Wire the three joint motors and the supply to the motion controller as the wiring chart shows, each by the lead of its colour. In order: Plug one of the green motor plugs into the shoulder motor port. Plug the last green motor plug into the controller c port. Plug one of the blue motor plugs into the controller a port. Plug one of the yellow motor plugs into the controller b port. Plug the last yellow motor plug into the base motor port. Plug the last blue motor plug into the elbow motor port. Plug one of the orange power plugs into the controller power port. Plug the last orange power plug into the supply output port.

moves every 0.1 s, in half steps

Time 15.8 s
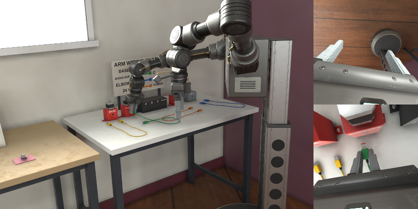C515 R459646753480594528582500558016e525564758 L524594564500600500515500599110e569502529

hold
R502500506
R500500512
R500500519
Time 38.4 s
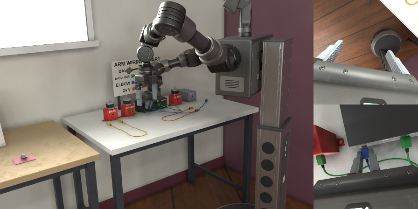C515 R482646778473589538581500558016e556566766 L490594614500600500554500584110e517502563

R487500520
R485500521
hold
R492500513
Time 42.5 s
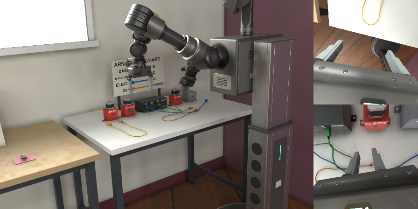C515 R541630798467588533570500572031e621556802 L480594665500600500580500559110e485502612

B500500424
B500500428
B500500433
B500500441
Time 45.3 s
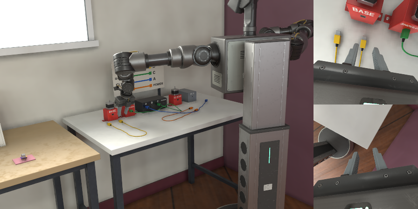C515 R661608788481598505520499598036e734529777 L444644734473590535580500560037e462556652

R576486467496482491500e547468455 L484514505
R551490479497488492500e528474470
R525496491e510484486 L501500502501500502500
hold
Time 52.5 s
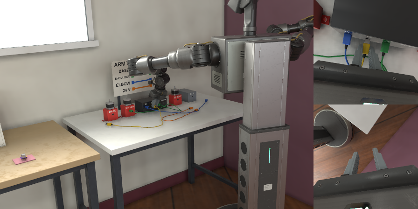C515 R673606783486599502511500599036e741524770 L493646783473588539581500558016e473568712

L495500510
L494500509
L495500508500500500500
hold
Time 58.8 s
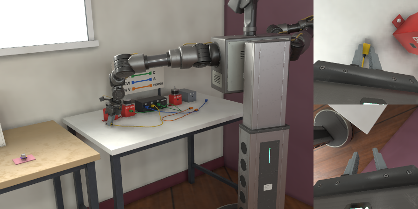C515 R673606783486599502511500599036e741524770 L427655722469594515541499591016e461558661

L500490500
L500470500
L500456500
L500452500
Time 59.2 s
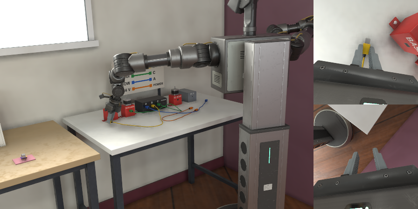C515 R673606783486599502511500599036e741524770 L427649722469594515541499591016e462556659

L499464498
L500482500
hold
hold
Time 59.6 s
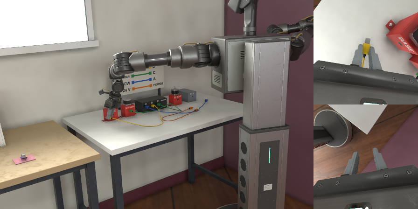C515 R673606783486599502511500599036e741524770 L427645722469594515541499591016e462555657

hold
hold
L506488506500508500500
L513476513500520500500
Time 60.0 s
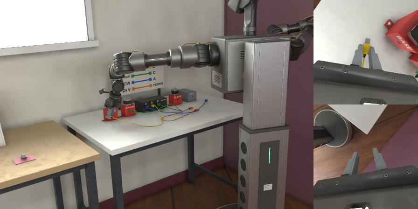C515 R673606783486599502511500599036e741524770 L427643723469594516545500589016e462555657

L528466525499536498500
L543468536499548498500
L549488547498552501500
L543510551500548500500
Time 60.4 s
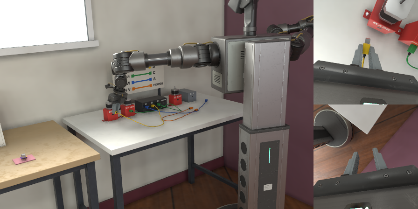C515 R673606783486599502511500599036e741524770 L436639731476594525572500569016e462554657

L527530545500536500500
L507538533500520500500
L497532521500510500500e497506521
L497520509e499500513
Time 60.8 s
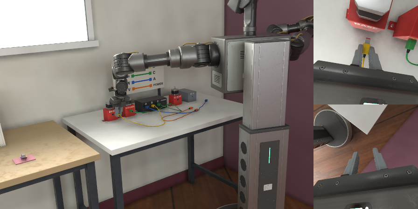C515 R673606783486599502511500599036e741524770 L438646738480594527582500558016e461556663

Le499498503
L500502500
hold
hold
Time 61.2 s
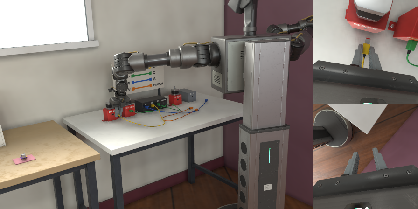C515 R673606783486599502511500599036e741524770 L438646738480594527582500558016e461556663

hold
hold
L494498499
L488500500
L483500504
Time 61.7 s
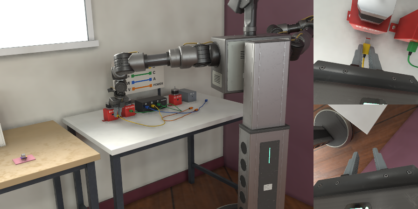C515 R673606783486599502511500599036e741524770 L436646738480594527581500558016e461556664

L481500508
L483500511
L487500513
L490498514
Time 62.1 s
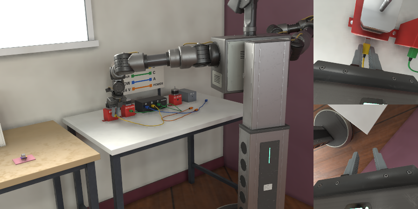C515 R673606783486599502511500599036e741524770 L433647740480594527581500558016e461557666

L490498514
L489500517
L485500521
L485500521
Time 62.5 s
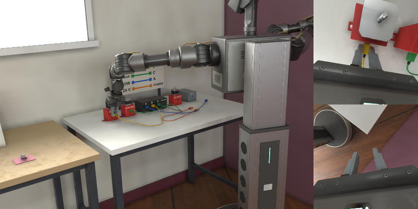C515 R673606783486599502511500599036e741524770 L431646743481595526582500558016e461557670

L486500523504500502500
L489500519
R498500501 L489500517
L495500508
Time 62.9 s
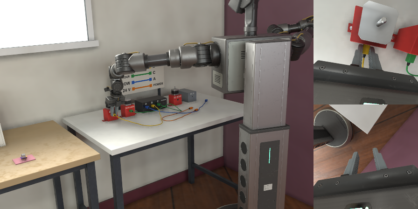C515 R673606783486599502511500599036e741524770 L431646743481595526582500558016e461558671

L502500499
L503500498
hold
R500500500 L503500498
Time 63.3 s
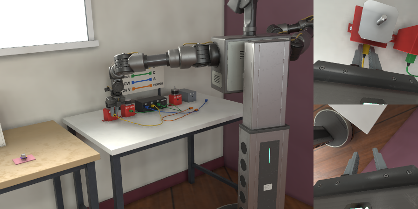C515 R673606783486599502511500599036e741524770 L431646743480594528581500558016e461557669

hold
hold
L503500501
L501500502499500498515
hold
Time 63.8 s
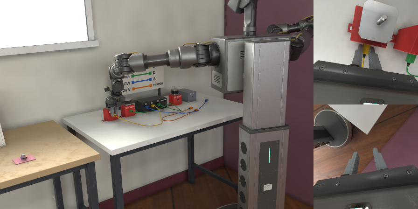C515 R673606783486599502511500599036e741524770 L431646743480594528581500558016e461558669

hold
hold
hold
hold
L502496499
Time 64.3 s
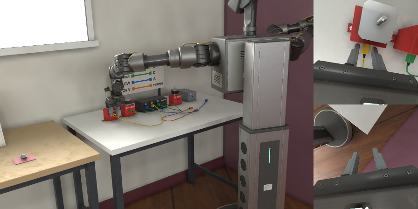C515 R673606783486599502511500599036e741524770 L431646743480594528582500558031e461558670

L504488495
L509474492
L520460494500502500500
L536452500500504500500
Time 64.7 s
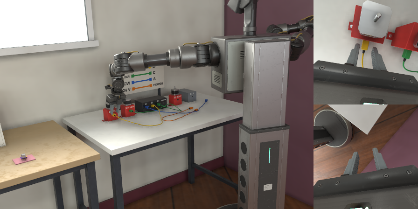C515 R673606783486599502511500599036e741524770 L433641742480594528582500558031e461556666

L563462523500510500500
L584478545500514500500
L599494560500516500500
L606498567500518500503e502502561
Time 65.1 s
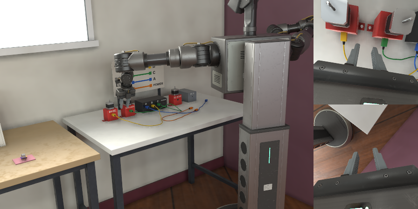C515 R673606783486599502511500599036e741524770 L450636750483594530587500550031e461555670

L607500569500518500500e506498575
L605498570500518500505e509502580
L607500569499518498500
L607500569499518498500
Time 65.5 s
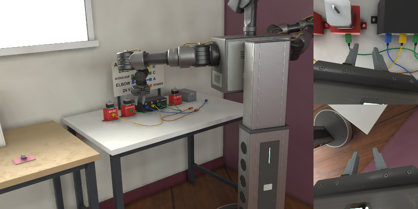C515 R673606783486599502511500599036e741524770 L473636765487594532593500538036e463556687

L608500570500518500500
L607500569500518500500
L608500570502518499500
L608500570500518500500e543502596
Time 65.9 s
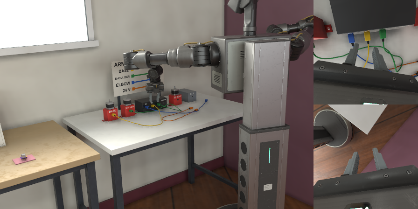C515 R673606783486599502511500599036e741524770 L496636780491594533597500525036e470559707

L607500569500518500500e550498594
L607498569500518500500
L606500567500518500500
L605498570500518500500
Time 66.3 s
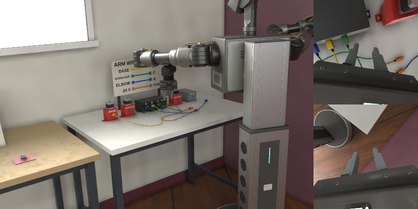C515 R673606783486599502511500599036e741524770 L519636795496594534599500512036e482559727

R500500500 L607500569500518500500
L607500569502518499500e581498576
L608500570502518499500
L607498569500518500500
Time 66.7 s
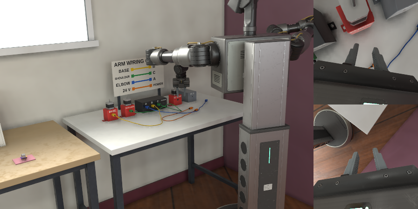C515 R673606783486599502511500599036e741524770 L542636810501594534600500498036e500559745

L606504567500518500500
L606510567502518499500
L603520566502518499500
L602528565500518500500e618508542
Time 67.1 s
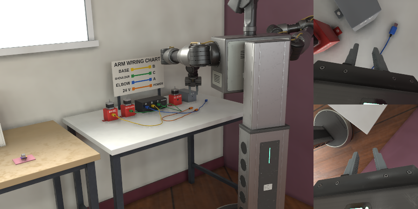C515 R673606783486599502511500599036e741524770 L565638825506594533599499485036e522561757

L595532562501516502500e626510535
L590530558503516501500e626516525
L569524543502512499500e607516514
L543518529502508499500e578508506
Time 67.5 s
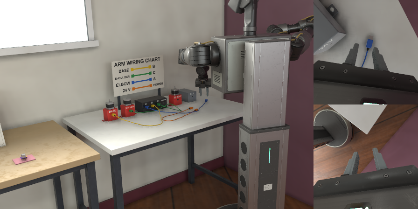C515 R673606783486599502511500599036e741524770 L584645836509594532596500473036e548564762

L519508514e537504502
hold
hold
hold
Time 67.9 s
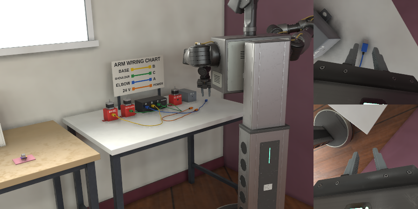C515 R673606783486599502511500599036e741524770 L586646838510594533596500472036e553564762

hold
hold
hold
L499502498
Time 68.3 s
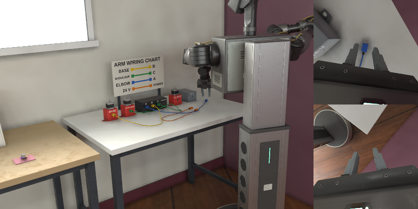C515 R673606783486599502511500599036e741524770 L586646838510594533596500472036e553564762

hold
hold
hold
L499510498
L499520498
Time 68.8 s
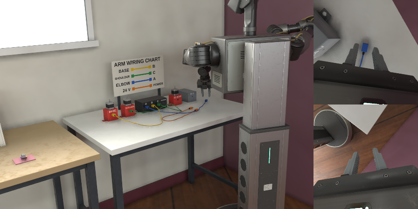C515 R673606783486599502511500599036e741524770 L586647838510594533596500472036e553565762

L499532498
L501536497
L501530497
L500518500
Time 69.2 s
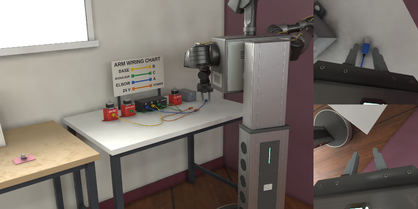C515 R673606783486599502511500599036e741524770 L586653838510594533596500472036e555569762

hold
L500502500
hold
L500500500501500502464
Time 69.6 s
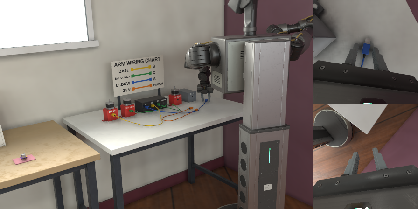C515 R673606783486599502511500599036e741524770 L586655838510594533596500472036e556570761

hold
hold
hold
hold
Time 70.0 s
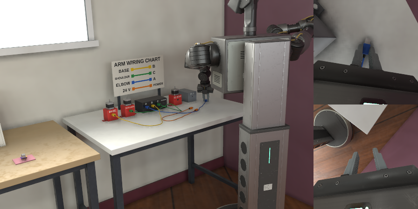C515 R673606783486599502511500599036e741524770 L586655838509594533596500472016e556570761

hold
L500488500
L500470500
L499456498
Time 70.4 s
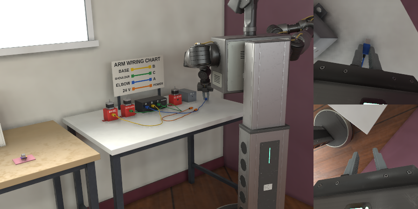C515 R673606783486599502511500599036e741524770 L586651838509594534596500472016e554568762

L499454498
L499464498
L500482500
L500496500
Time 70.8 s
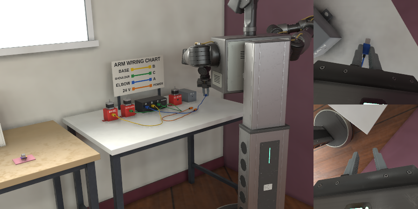C515 R673606783486599502511500599036e741524770 L586645838509594533596500472016e552564762

hold
hold
L488488493500494500500
L475478483499484498500
L453464468499470498500
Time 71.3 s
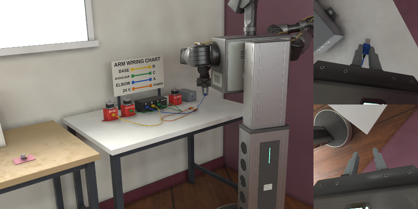C515 R673606783486599502511500599036e741524770 L584642836508594534597500477016e547563762

L433458453498456501500e416478488
L416466440498448501500e410480482
L404478429500444500500e406484477
L399494425500446500500e411480474
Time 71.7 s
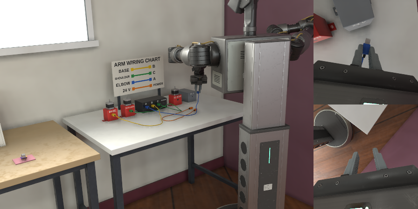C515 R673606783486599502511500599036e741524770 L567635824495594535599500514016e528559759

L400508427497452499500e419480471
L408524440497462499500e438496474
L423534459497470499500
L445540481498472501500
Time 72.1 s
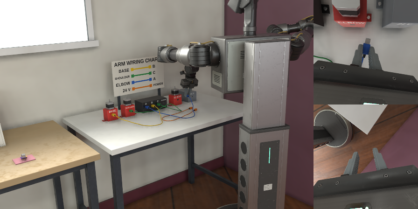C515 R673606783486599502511500599036e741524770 L548639812486594531591500542016e513558753

L466540499498472501500
L483532506500476500500
L493520507500484500500
L498508504500492500500
